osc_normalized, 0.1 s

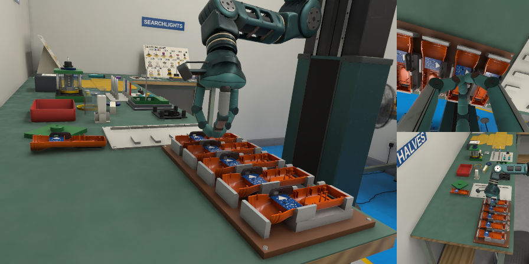R 300 122 72, 0 0 -100, -18 -98 0, 0, tips 0 -4 150, 9 5 151, -9 5 152. Base. Camera 537 634 225, -35 -90 -27, -94 34 8

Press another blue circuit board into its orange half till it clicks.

[-0.001, -0.001, -0.040, 0.000, 0.000, 0.000, 1.00, 0.000, 0.000, 0.000, 0.000, 0.000, 0.000, 0.000, 0.000, 0.000, 0.000, 0.000, 0.000]
